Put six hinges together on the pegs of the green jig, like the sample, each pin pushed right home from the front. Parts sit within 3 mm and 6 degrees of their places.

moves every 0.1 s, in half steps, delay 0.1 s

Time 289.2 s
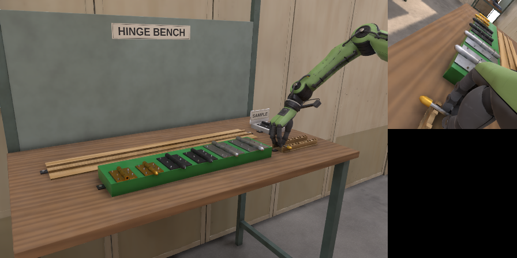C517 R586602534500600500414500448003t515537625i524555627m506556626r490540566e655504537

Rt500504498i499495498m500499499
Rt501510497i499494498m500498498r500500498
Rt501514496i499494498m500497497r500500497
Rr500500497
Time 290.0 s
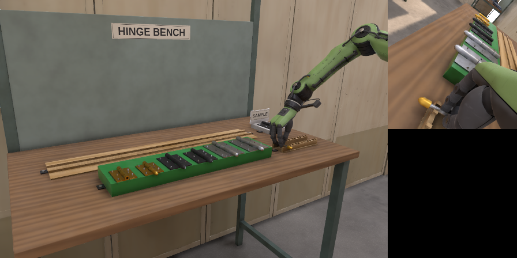C517 R586602534500600500414500448001t515537624i524553626m507555625r490541561e655504537

Ri498494498r500501497
hold
hold
R498500498t502511497r500501498
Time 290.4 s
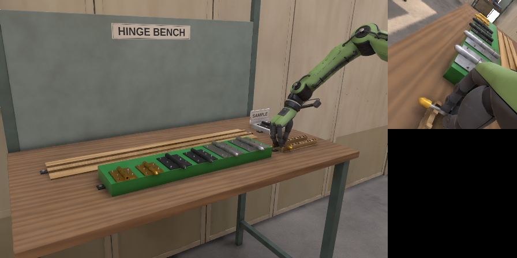C517 R586602534500600500414500448001t515537624i524553626m507555625r490541558e655504537

hold
hold
hold
R500492500496500499500
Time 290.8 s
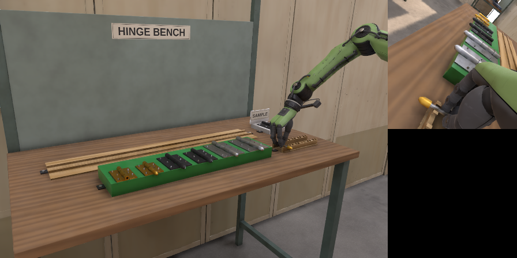C517 R586602534500600500414500448001t515537624i524553626m507554625r490542556e655503537

R500486500492500499500
R500482502492498499500
R500480502490498497500
R496476501490502497500
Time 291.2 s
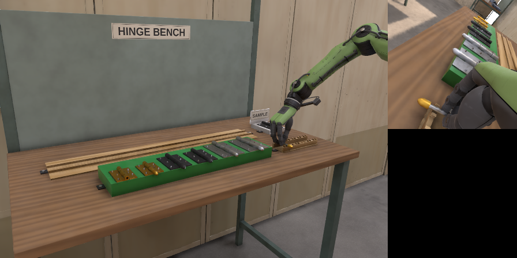C517 R586599534501600495415498448001t515538624i524553626m507555625r490542556e656503537

R488474498492508497500
R480472499496514499500
R474474499500518502500
R470476500502520502500
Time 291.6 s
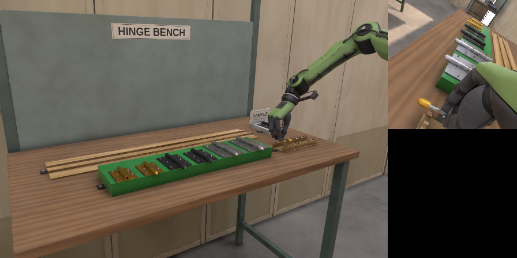C517 R583594534502599490411497454001t515538624i524553626m507555625r490542556e655501536

R467478502503522504500
R466480501505524505500
R467484502505526507500
R472488500503526506500
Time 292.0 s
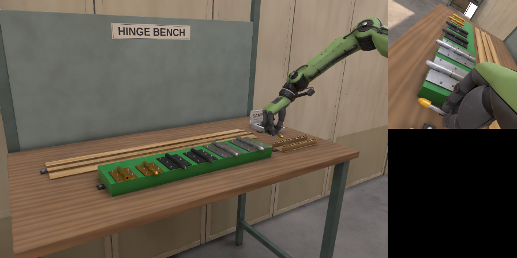C517 R576590534498600493405496469001t515538624i524553626m507555625r490542556e654498535

R476492501503528506500
R478494501503526506500
R480496499503524506500
R482498498503522508500
